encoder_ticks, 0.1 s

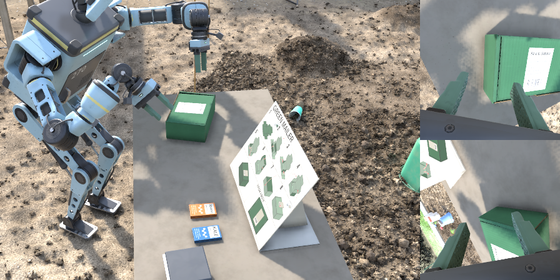R joints 88 37 -37 117 43 -93 126, 603 -192 959, 69 18 -70, -68 -18 -71, 60. L joints 123 38 -73 93 92 -87 61, 589 153 973, 20 -29 -94, 7 -95 31, 60. Torso joints 328. Base. Camera 1399 -1551 1948, -33 74 -58, 91 42 1
3046,2465,1628,3382,2542,992,3478,60,3450,2484,1220,3104,3096,1059,2738,60,328,0,0,2048

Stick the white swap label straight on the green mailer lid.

3050,2464,1630,3382,2545,988,3478,60,3464,2508,1212,3098,3126,1065,2705,60,325,0,0,2048
